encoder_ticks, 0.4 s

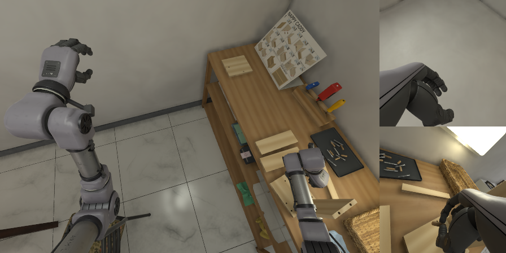R joints -1 26 81 -7 -98 116, 326 -559 900, 0 0 -100, -49 -87 0, 0, tips 16 37 108, 21 54 109, 5 45 65, -12 41 57, -27 39 52. L joints 23 8 131 6 -69 0, 582 294 1358, 74 4 -67, -67 9 -73, 36, tips 15 -21 124, 23 -72 125, 5 -72 125, -13 -72 122, -34 -73 110. Torso joints 626. Base. Head 0 66. Camera 220 0 1716, 41 0 -91, 0 -100 0
2036,2345,2967,1974,938,3368,0,16,37,108,21,54,109,5,45,65,-12,41,57,-27,39,52,2310,2144,3534,2111,1265,2048,36,15,-21,124,23,-72,125,5,-72,125,-13,-72,122,-34,-73,110,626,0,0,2048,2048,2798

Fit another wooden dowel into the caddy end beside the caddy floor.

2048,2279,2920,1784,998,3218,0,17,41,107,21,49,107,5,45,65,-11,41,57,-27,39,52,2309,2144,3534,2111,1265,2048,35,15,-21,124,22,-72,125,5,-72,125,-13,-72,122,-34,-73,110,626,0,0,2048,2047,2798
